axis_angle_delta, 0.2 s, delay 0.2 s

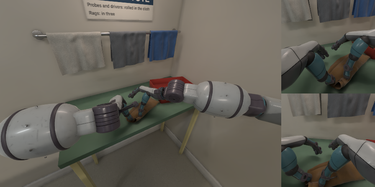R 743 -138 47, 12 59 -80, 97 11 23, 119, tips 21 -20 148, 30 128 154, 5 130 155. L 713 -82 36, 31 -43 -85, -95 -20 -24, 85, tips 21 -5 153, 30 -110 154, 6 -111 154. Base. Head -17 33. Camera 266 -26 437, 80 -25 -54, -29 -96 0

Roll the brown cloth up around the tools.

right position: -0.2 0.7 -0.1; rotation: -0.15 0.04 0.99 6.3; thumb: 0.0 0.5 0.3; index: 0.0 0.1 0.0; middle: 0.0 0.0 -0.1
left position: -1.2 -0.2 -0.2; rotation: 0.29 -0.28 0.92 1.8; gripper: 8.9; thumb: -0.4 0.3 -0.1; index: 0.0 0.0 0.0; middle: 0.0 0.0 0.0
base: 0.0 0.0 0.0
